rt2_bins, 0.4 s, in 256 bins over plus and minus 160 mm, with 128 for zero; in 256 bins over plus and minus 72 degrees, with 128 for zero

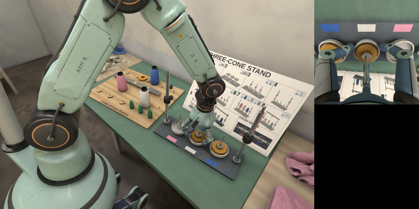R 307 -297 834, 0 0 -100, 57 82 0, 68, tips 0 -42 146, 37 21 146, -36 21 146. Base. Camera -157 -409 1397, 62 42 -66, 55 -84 -1

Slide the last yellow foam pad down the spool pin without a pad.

0 128 128 141 128 128 128 132 128 128 128 127 127 128 128 128 128 128 128 128
